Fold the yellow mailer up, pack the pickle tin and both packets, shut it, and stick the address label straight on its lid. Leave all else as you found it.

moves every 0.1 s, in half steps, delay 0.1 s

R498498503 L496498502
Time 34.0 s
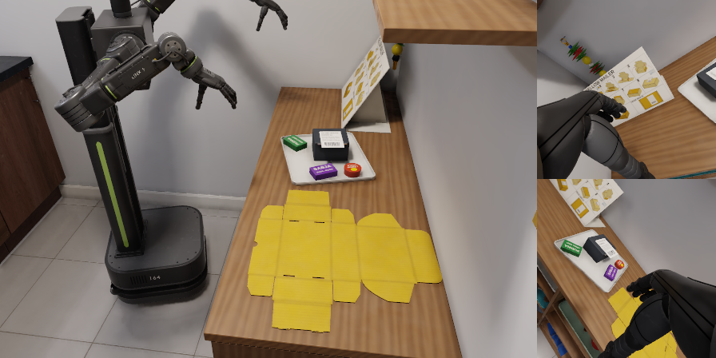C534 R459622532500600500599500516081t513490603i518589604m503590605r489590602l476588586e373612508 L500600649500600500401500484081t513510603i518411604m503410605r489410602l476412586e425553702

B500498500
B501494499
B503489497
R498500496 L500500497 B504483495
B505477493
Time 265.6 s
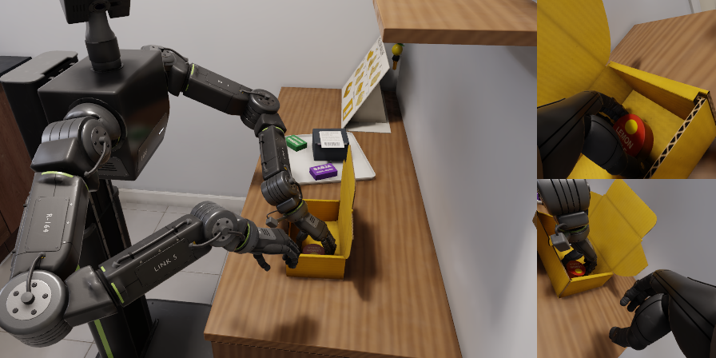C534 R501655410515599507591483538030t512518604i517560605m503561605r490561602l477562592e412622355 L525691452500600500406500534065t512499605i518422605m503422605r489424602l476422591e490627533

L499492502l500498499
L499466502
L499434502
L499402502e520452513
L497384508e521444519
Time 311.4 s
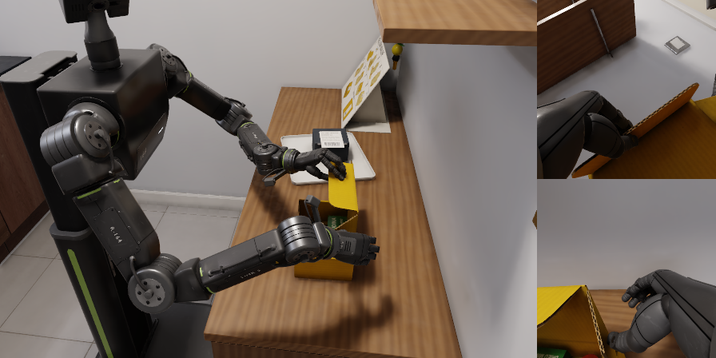C534 R545656426522564574596500471044t512511604i518568605m503568606r490569602l477571592e442655397 L540642467579547460457588519000t513466604i517454607m502454606r488455604l477458591e469645560

hold
Rt503494501
R498500503500498500500t502500501i500497500m500497500r500497500l500498500
R491500515503486500500t501504500i500495500m500495500r500495500l500496500
R485500529504472501500t500504500i500495500m500494500r500495500
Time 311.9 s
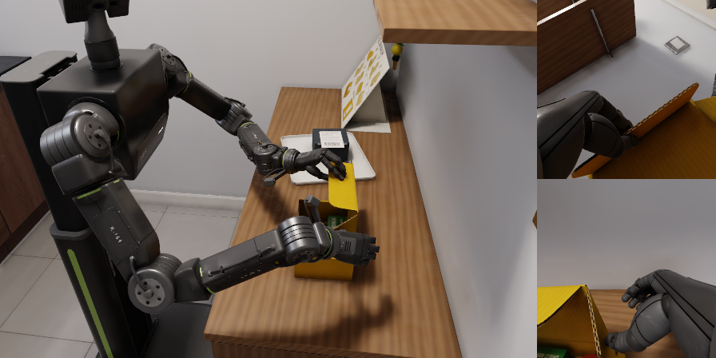C534 R544656427521564574596500473041t512512605i518566605m503566606r490567602l477569592e442655396 L540642467579547460457588519000t513466604i517454607m502454606r488455604l477458591e469645560

R490500543507460501500t500504500i500495500m500494500r500495500l500496500
R499500547507456501500t501503500i500495500m500494500r500495500l500496500
R506500548508454499500t501503500i500495500m500494500r500495500
R510500546507456498500t501503500i500495500m500494500r500495500l500496500
R511498541505466496500i500499500m500494500r500495500l500496500
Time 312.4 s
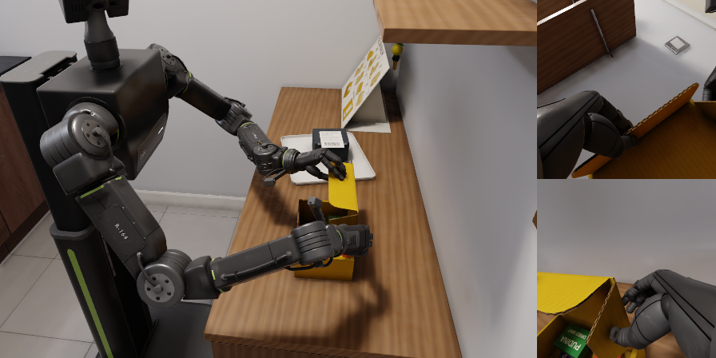C534 R543656435497560580600501503028t511518604i518560606m503558605r490559602l477563592e449651397 L540642467579547460457588519000t513466604i517454607m502454606r488455604l477458591e469645560

R509498540504478498500t502504500m501499500r500495500l500496500
R508498532t502505500r500495500l500496500
R507500523t503514497i500490498m500494498r500495500l500492500
R509500517t505528490i500482495m500489496
R507500513t507537481i499477491m500486494r500493498 Lt503476488r501507497
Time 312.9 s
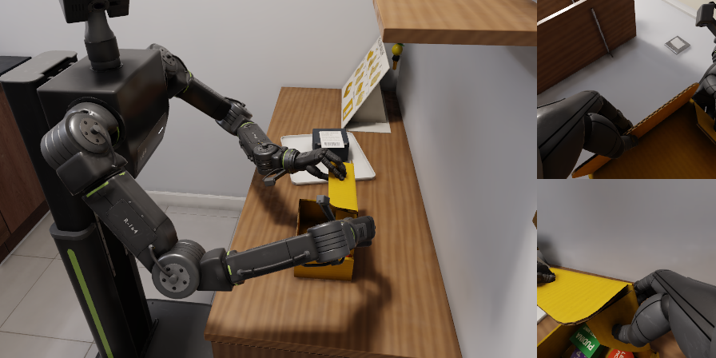C534 R545656441490558581599499513014t512528603i518555605m503553605r490552602l477554592e454648400 L540642467579547460457588519000t513466604i517454607m502454606r488455604l477458591e469645560

R506500512t505530484
R504500508t503521488i499480491m501488495r500495498l500496500
R505500506t503522488i501480492m501488496
R505500506t503523487i499480492m501488496l500496500
Rt502525485
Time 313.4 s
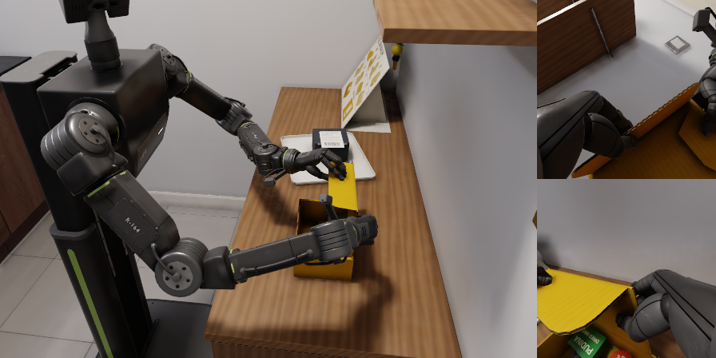C534 R546656442490558581599499513001t513534602i517549604m503547604r490546600l477549592e455648401 L540642467579547460457588519000t513466604i517454607m502454606r487455604l477458591e469645560

hold
hold
R501500508
Ri498483492m501491496r500499500
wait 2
R499502504t502526485r500498499 L496506499t503481491i499515494m502508496r502505498
R499506502 L494500501t501494498i500505499m501503499r501502499
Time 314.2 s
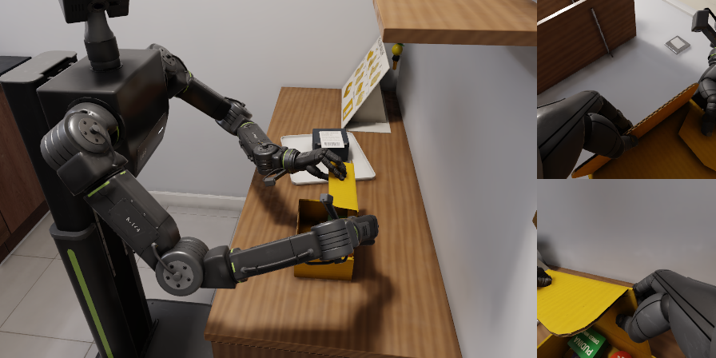C534 R546656442490558581599500513001t513534601i518549604m503547604r490546601l477548592e455648401 L540642467579547460457588519000t513466604i517454607m502454606r487455604l477458591e469645560

L493498499t500501500i501500500m500499500r500499500l500499500
L490498500t500501500i501499500m499498500r500499500l500498500
L476496504t500501500i500498500m499498500r500498500l500497500
L459494511t500502500i500496500m499497500r500497500l500497500
Rt501525485r501497499 L437490519499500502500t500506500i501493499m500494500r500494499l499493500e478500531
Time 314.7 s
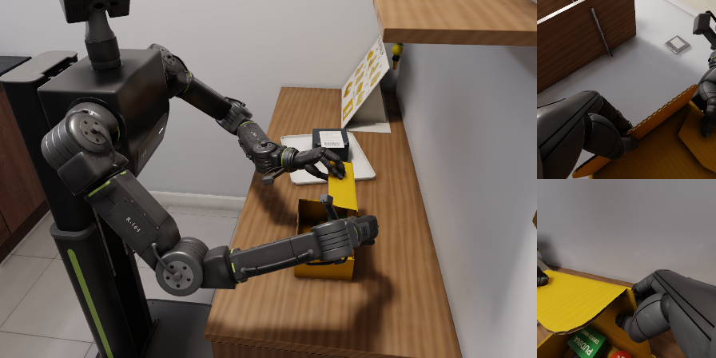C534 R546656442490558581599499513001t513534602i518548604m504547604r490546600l477548592e455648401 L538642467578548460455588519003t513468604i516453607m502451606r488453604l477456591e468645562

L426488531496498505500t500512500i501485498m501490499r501489499l499489500e471500541
L440492555489494514500t500516500i501481496m501487499r501486499l500481500e467492553
L467502578483490525500t500518500i501479496m500487499r500486499l499482501e462484562
Rt500525486 L492508595478486531500t500512501i501490500m501489500r501490499l500488500e463474567
L506512600476486534500t500506500i500498501r501492499l501493500e465466569
